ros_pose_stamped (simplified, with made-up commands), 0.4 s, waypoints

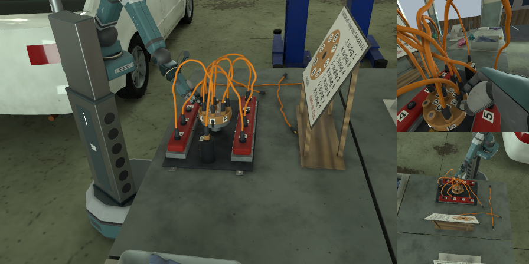R 39 -631 991, 49 -50 -71, -77 -62 -10, 3, tips 12 34 124, 16 58 125, 7 45 62. Base. Camera -853 -1510 1660, 59 60 -55, 68 -73 -7
pose: {position: {x: 0.0386, y: -0.6310, z: 0.9912}, orientation: {x: 0.827, y: -0.416, z: 0.358, w: 0.119}}
gripper: {position: 0.0030}
thumb: {thumb_x: 0.0117, thumb_y: 0.0337, thumb_z: 0.1238}
index: {index_x: 0.0159, index_y: 0.0582, index_z: 0.1251}
middle: {middle_x: 0.0068, middle_y: 0.0452, middle_z: 0.0624}
base: {forward: 0.0000, left: 0.0000, turn_left: 0.000}

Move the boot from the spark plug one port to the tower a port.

pose: {position: {x: 0.0386, y: -0.6294, z: 0.9865}, orientation: {x: 0.827, y: -0.417, z: 0.358, w: 0.120}}
gripper: {position: 0.0000}
thumb: {thumb_x: 0.0183, thumb_y: 0.0638, thumb_z: 0.1113}
index: {index_x: 0.0213, index_y: 0.0309, index_z: 0.1121}
middle: {middle_x: 0.0067, middle_y: 0.0452, middle_z: 0.0623}
